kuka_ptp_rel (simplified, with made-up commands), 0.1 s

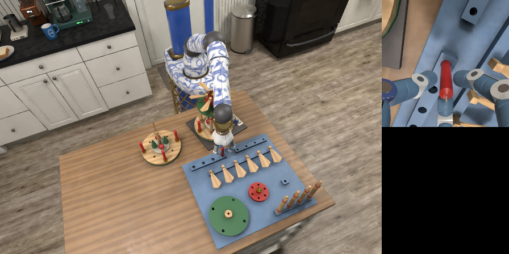R joints -2 51 -23 68 20 65 -17, 633 -105 80, 0 1 -100, 100 -9 0, 22, tips 0 -19 147, 16 9 147, -16 9 147. Torso joints 571. Base. Camera 1164 -388 1033, -59 17 -79, 37 92 -8

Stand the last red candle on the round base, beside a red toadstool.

PTP_REL {A1 -0.02, A2 0.06, A3 0.01, A4 -0.04, A5 0.01, A6 0.00, A7 0.03}
GRIP(12.1)
SET_thumb({thumb_x 0.0, thumb_y 1.6, thumb_z 0.0})
SET_index({index_x -1.5, index_y -0.9, index_z 0.1})
SET_middle({middle_x 1.5, middle_y -0.8, middle_z 0.1})
